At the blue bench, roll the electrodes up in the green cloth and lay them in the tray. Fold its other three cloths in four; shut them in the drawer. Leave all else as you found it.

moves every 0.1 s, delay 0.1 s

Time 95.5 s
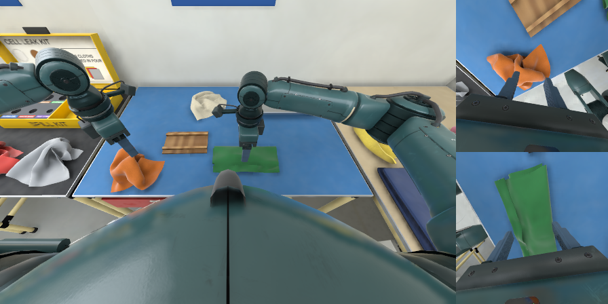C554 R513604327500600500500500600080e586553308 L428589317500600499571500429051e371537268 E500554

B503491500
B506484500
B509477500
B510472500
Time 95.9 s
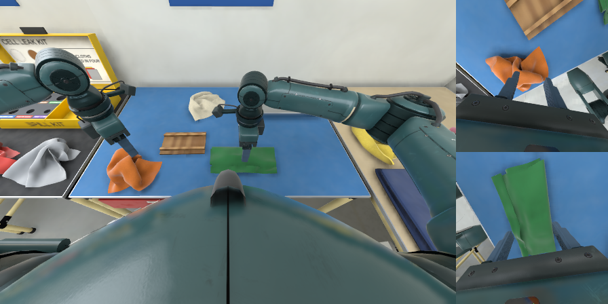C554 R513604327500600500500500600080e586553308 L428589317500600499571500429051e372537268 E500554

B511469500
B512467501
B513465501
B513465500
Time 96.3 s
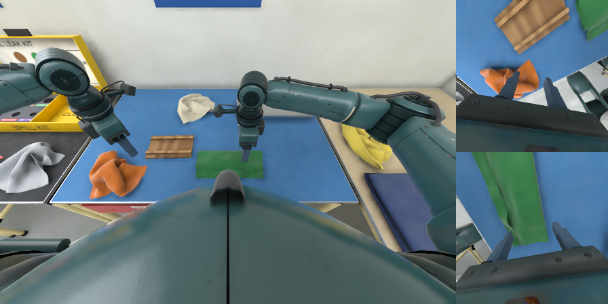C554 R513604327500600500500500600080e586553308 L428589317500600499571500430051e372537268 E500554

B512467500
B511470500
B510474500
B508479500
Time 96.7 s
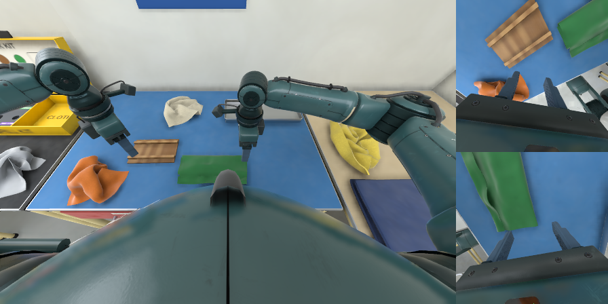C554 R513604327500600500500500600080e587553308 L428589317500600499571500429051e373537268 E500554

B506485501
B503492500
hold
hold
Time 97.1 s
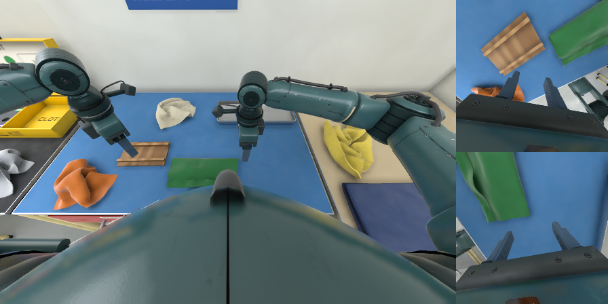C554 R513604327500600500500500600080e586553308 L428589317500600499571500430051e371537268 E500554

hold
hold
hold
R498501498 L502500500500503500503
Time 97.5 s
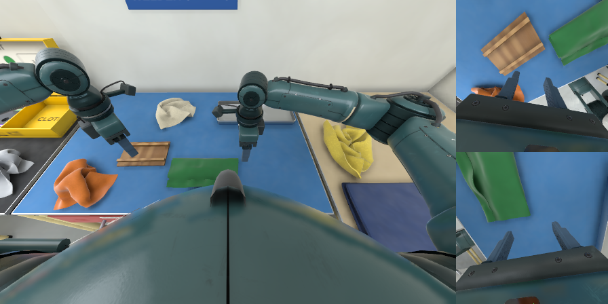C554 R513604327500600500500500600080e586553308 L428589317500600499571500429051e371537268 E500554

R496502497 L505501500500508500508
R495503495 L510502500500512500500
R493503493 L513504500500515500505
R492504492 L515506500500517500500
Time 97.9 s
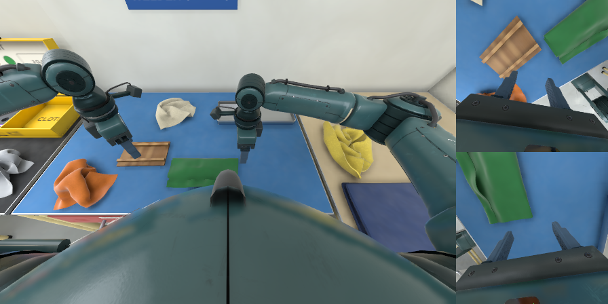C554 R511605326500600500500500600080e585554308 L431590317500600499561500421063e372537270 E500554

R493504493 L515508500500517500505
R493504493 L516509500501516500500
R492504493 L517510500501516500506
R492504493 L518512500500517500500
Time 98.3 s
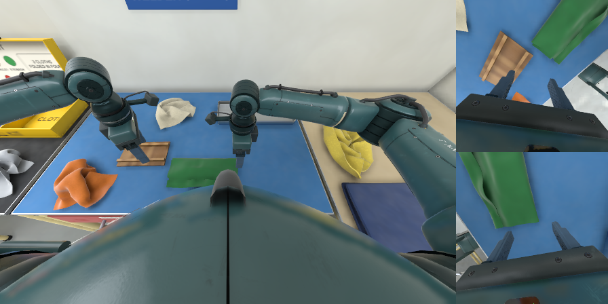C554 R508607322500600500500500600080e583555309 L438593317500600500540500408073e375539275 E500554

R492504493 L519514500500517500505
R492504492 L519516500500517500500
R493503492 L519517500500516500500
R494503494 L518520500500513500500
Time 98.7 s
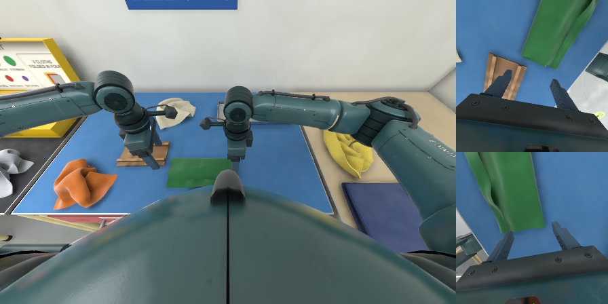C554 R505608319500600500500500600080e580557309 L446600317500600500515500401080e379541281 E500554

R494503495 L517522500500510499500e510507512
R495503496 L513520500500507499500
R497502497 L509515500501505500500
L505508500
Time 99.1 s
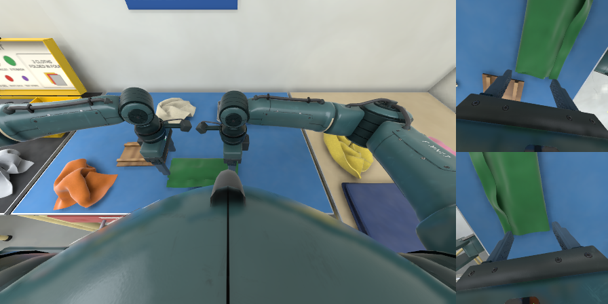C554 R503609317500600500500500600080e578558309 L452608317500600500502500400080e384545287 E500554

R499500499499500500500 L502503500
hold
R500500500
hold
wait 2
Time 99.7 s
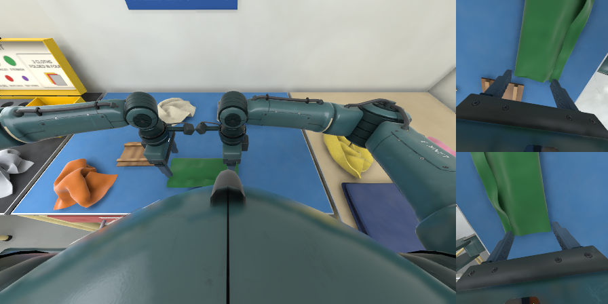C554 R502609317500600500500500600080e577558309 L453610317500600500500500400080e385546288 E500554

L499499501
hold
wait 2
R499500497500500500490 L501500496500500500490
R498500493500500500470 L502500492500500500470
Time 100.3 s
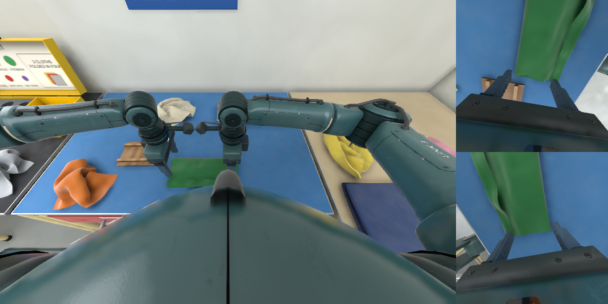C554 R502609317500600500500500600079e577558309 L453609317500600500500500400080e384546287 E500554

R496500488 L503500488
R494500484500500500464 L504500485500500500461
R494500483 L505500484
R494500483500500500471 L505501484500500500467
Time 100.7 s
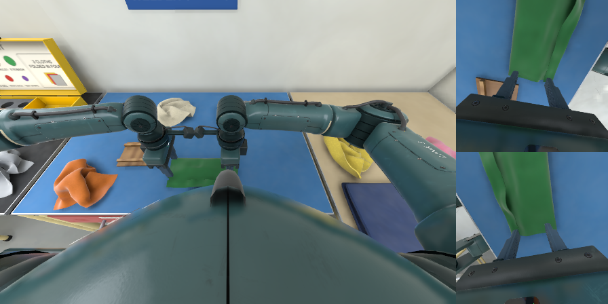C554 R500609311500600500500500600043e576559310 L454609311500600501500501400047e384546287 E500554

R493502483 L505502484
R493504483500500500479 L505504482499500500475
R493506483 L506507482
R494508484500500500489 L505509485500500500485
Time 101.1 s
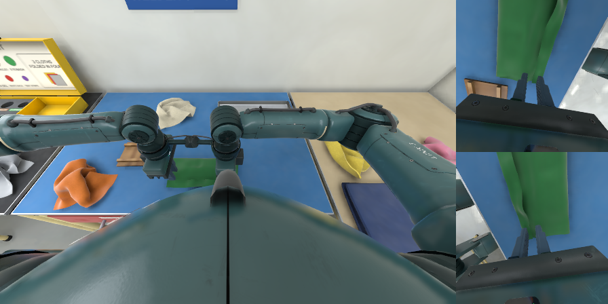C554 R498610305500600500500500600011e573561310 L456610305500600500500500400015e384547287 E500554

R496510489 L503510490
R498510495 L502509495
R499509498 L501508498
R499507500 L500507500
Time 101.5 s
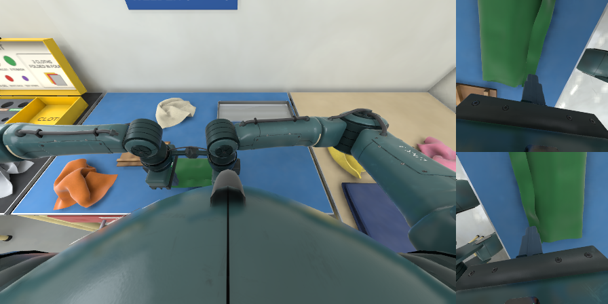C554 R496615300500600500500500600000e571564309 L458614301500600500500500400000e385550287 E500554

L500504500
R500501500
L500500500
hold
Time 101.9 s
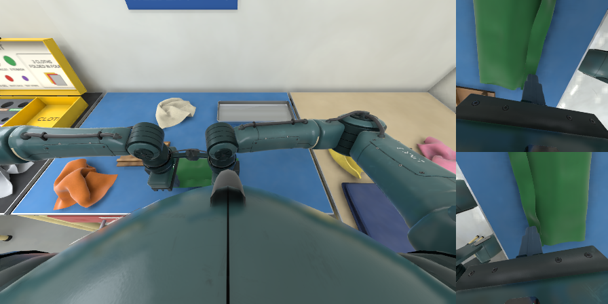C554 R496616300500600500500500600000e571564309 L458616301500600500500500400000e385551287 E500554

hold
R500503500 L500503500
R500505500 L500506500
R500507500 L500508500
R500506500 L500507500
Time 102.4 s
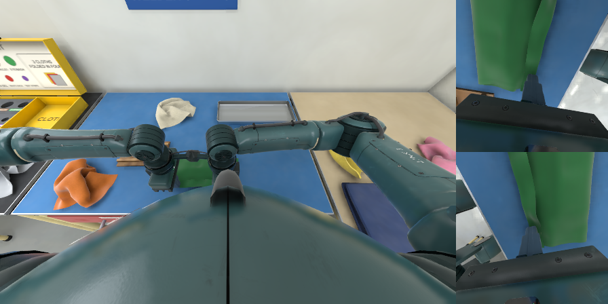C554 R496617300500600500500500600000e571565308 L458618301500600500500500400000e385552287 E500554

R500504500 L500504500
hold
hold
R500501496 L500502496
R500501492 L500501492
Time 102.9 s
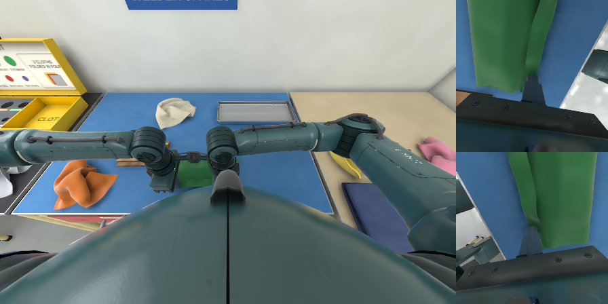C554 R496618300500600500500500600000e571566308 L458619300500600501500501400000e385552287 E500554

R500501489 L500501489
R500501489 L500501488
R500501488 L500501488e498498499
R500501488 L500501489
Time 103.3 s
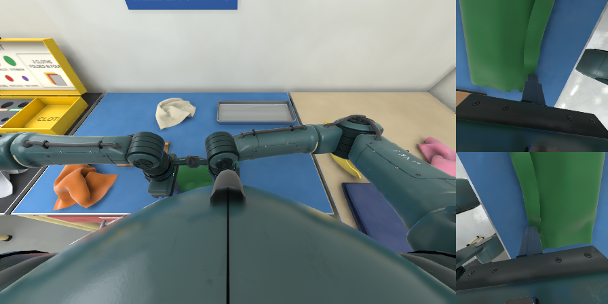C554 R496618296500600500500500600000e571566308 L458619297500600501500501400000e385553286 E500554

R500501489 L500501489
R500501490 L500501489
R500501493
L499501497
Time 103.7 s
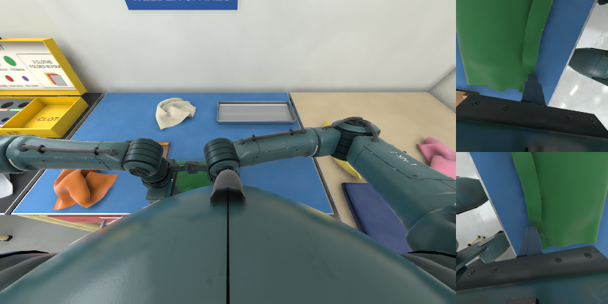C554 R496619292500600500500500600000e570567308 L458619293500600501500501400000e384553285 E500554

hold
hold
hold
R500496499 L500496499
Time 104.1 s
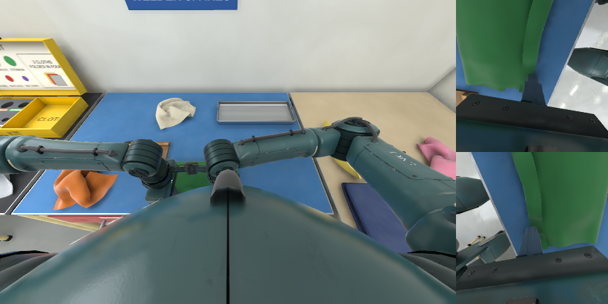C554 R496619292500600500500500600000e570568307 L458619292500600501500501400000e384553285 E500554

R501491499499500500510 L500491500499500500510
R501486502500500500509 L500486502500500500509
R503484505500500500527 L499484505500500500527
R505485510 L498484510
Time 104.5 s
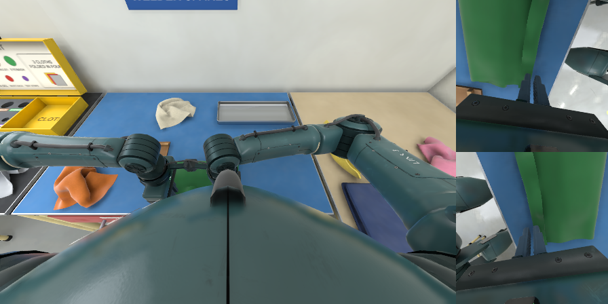C554 R496614292500600500500500600008e570566308 L458615293500600500500500400008e384551285 E500554

R507487515500500500538 L496486516500500500537
R508490520 L495490519
R509493521500500500539 L494493520500500500538
R508496522 L494496522
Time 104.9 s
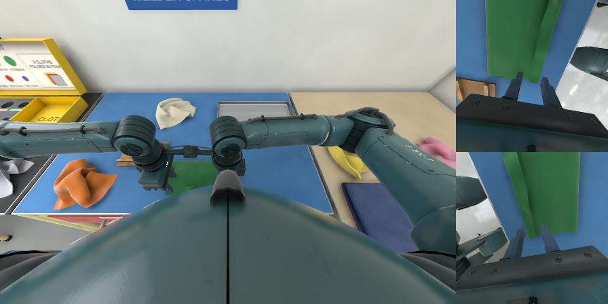C554 R499609299499600500500500600040e573562309 L456609300500600500500500400042e383548285 E500554

R507499522500500500539e508491501 L495498523500500500538
R507500523 L496500523
R506501523500500500534 L497501522500500500532
R504502519 L498502518
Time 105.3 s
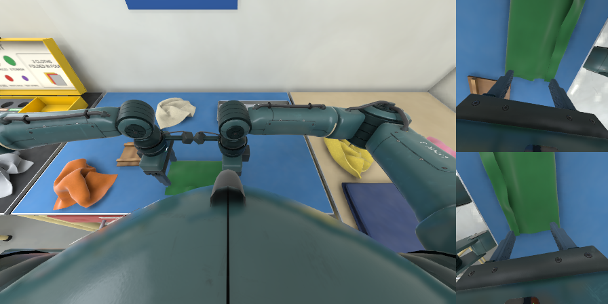C554 R503608309500600500500500600076e578559309 L454608309500600500500500400078e383546286 E500554

R502504514 L498504513
R501509509 L499510507
R500514505 L500514504
R500514503 L500514501
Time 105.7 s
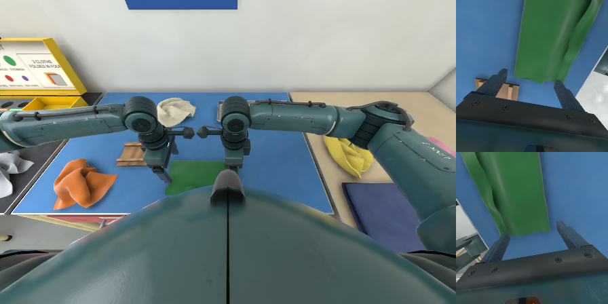C554 R503611314500600500500500600097e579559309 L453611314500600500500500400097e384547287 E500554

R500511501 L500510501e501501501
R500506500 L500506500
hold
hold
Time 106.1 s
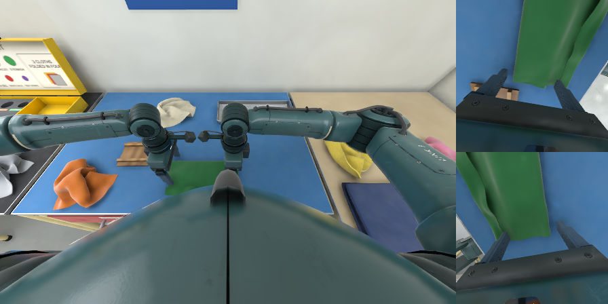C554 R503615315500600500500500600097e579561308 L453615314500600500500500400097e385548287 E500554

hold
R499504500 L502504500
R497507499 L503508501
R496509499 L503510501
R496508500 L503509500
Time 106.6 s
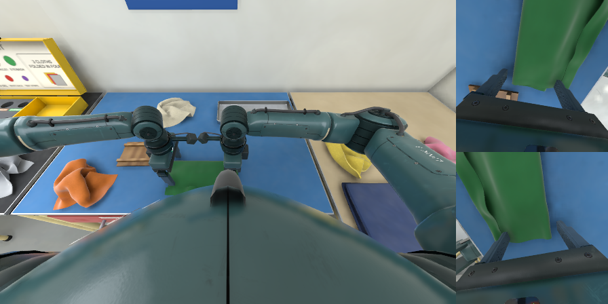C554 R502617314500600500500500600097e578562308 L454617315500600500500500400097e385549288 E500554

R498505500 L502505500
hold
hold
hold
R500502500
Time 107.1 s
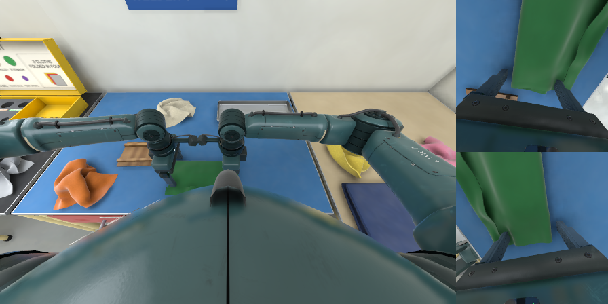C554 R502619314500600500500500600097e577563308 L455619315500600500500500400097e386550288 E500554

R500504500
hold
hold
R500502500
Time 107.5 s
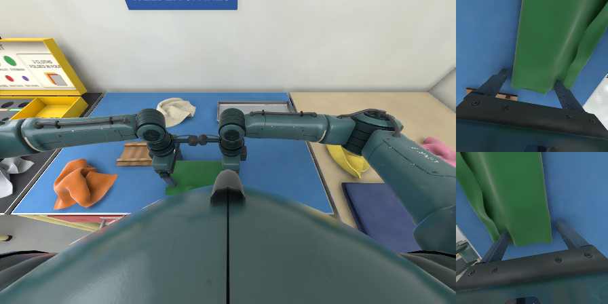C554 R502619315500600499500501600097e577563308 L455619315500600500500500400097e386550288 E500554

R500501500501500500492 L501501501501500500492
hold
hold
hold
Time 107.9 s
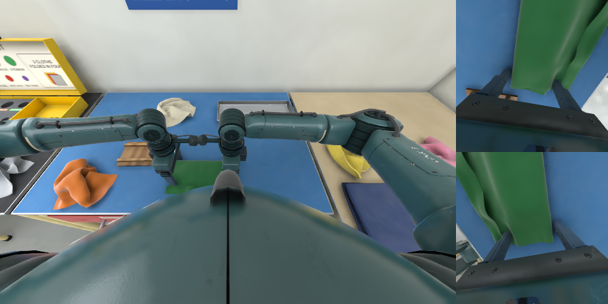C554 R502619314500600499500501600089e577563308 L455619315500600500500500400089e386550289 E500554

R500501501501500500490 L500501501500500500490
hold
hold
hold
R500501501501500500490 L500500501501500499490
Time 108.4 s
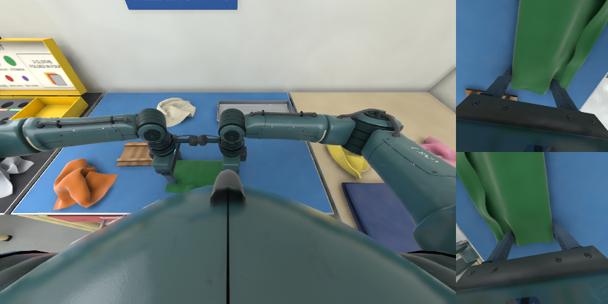C554 R502619314500600499500501600079e577563308 L455619314499600499500499400079e386550289 E500554

hold
L500501501501500500500
hold
hold
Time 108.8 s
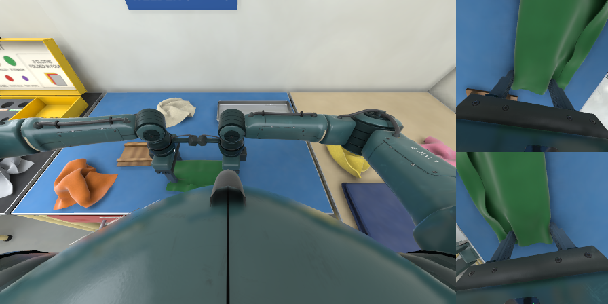C554 R502619314500600500500500600069e577563308 L455619315500600500500500400070e386550288 E500554

R500501501500500500490 L500501501500500500490
R500501501500500500490 L500501501500500500490
hold
R500501501
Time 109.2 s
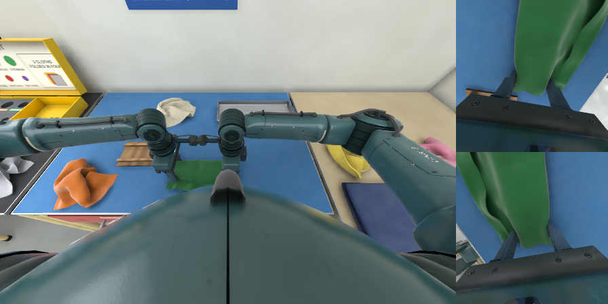C554 R502619314500600499500501600060e577563308 L455619315500600499500499400060e386550289 E500554

R500501501501500500490 L500501501501500500490
R500501501501500500490 L500501501501500500490
L500501500501500500495
R500501501500500500503 L500501500500500500503
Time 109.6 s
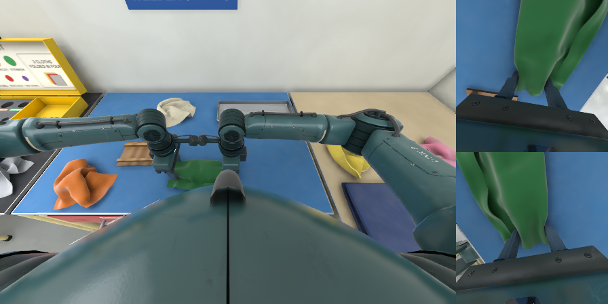C554 R502619314500600500500500600050e577563308 L455619315500600500500500400050e386550289 E500554

L500501500
hold
hold
R500501500500500500490 L500501500500500500490
hold
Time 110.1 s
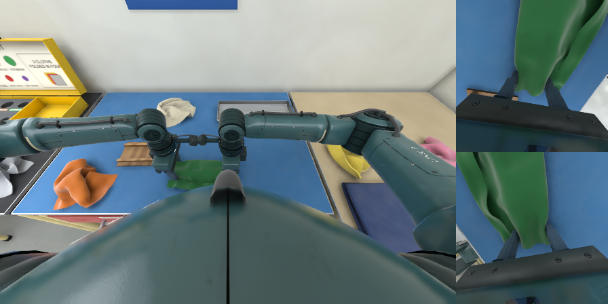C554 R502619314500600499500501600052e577563308 L455619315500600500500500400052e386550289 E500554

hold
hold
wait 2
R499501501501500500490 L500501501501500500490
R499501501501500500490 L500501501501500500490
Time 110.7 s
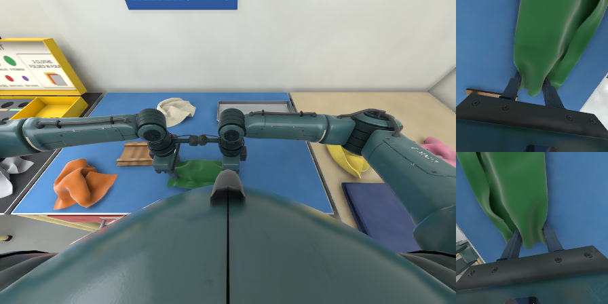C554 R502619314500600499500501600043e577563308 L455619315500600500500500400043e386550289 E500554

R500501501500500500490
hold
hold
hold
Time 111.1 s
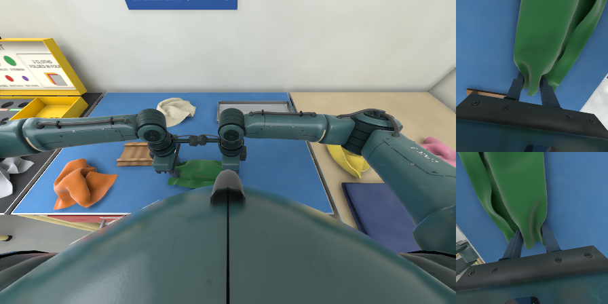C554 R502619314500600499499501600034e577563308 L455619315500600500500500400033e386550289 E500554

R500501500501500500490 L500501501500500500490
R500501500501500500490 L500501501500500500490
hold
L500501501500499500503
